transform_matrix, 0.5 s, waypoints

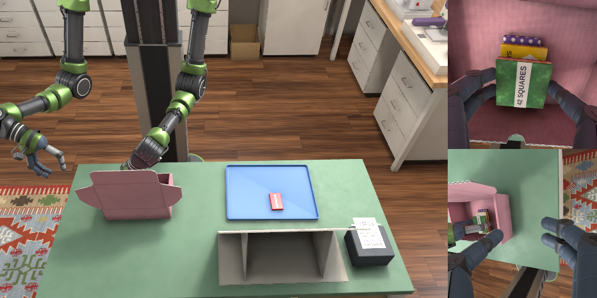R 543 -255 1057, 24 37 -90, 0 -93 -38, 48, tips 0 -33 145, 12 32 146, -12 32 146. L 524 -1 893, 0 0 -100, 0 -100 0, 59, tips 0 38 145, 12 -38 146, -12 -38 146. Base. Camera 1308 270 1971, -68 4 -74, 4 100 1
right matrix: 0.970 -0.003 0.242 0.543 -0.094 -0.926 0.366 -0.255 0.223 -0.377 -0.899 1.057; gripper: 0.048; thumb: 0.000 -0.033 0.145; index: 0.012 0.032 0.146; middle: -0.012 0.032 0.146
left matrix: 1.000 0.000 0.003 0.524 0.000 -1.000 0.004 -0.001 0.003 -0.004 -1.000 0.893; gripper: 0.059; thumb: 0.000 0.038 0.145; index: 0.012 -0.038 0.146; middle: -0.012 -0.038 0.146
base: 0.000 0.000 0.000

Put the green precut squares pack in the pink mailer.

right matrix: 0.970 -0.003 0.242 0.543 -0.094 -0.926 0.366 -0.255 0.224 -0.377 -0.899 1.057; index: 0.012 0.031 0.146; middle: -0.012 0.032 0.147
left matrix: 1.000 0.001 0.004 0.523 0.001 -1.000 0.004 0.000 0.004 -0.004 -1.000 0.912; gripper: 0.063; thumb: 0.000 0.040 0.145; index: 0.012 -0.041 0.147; middle: -0.012 -0.041 0.147
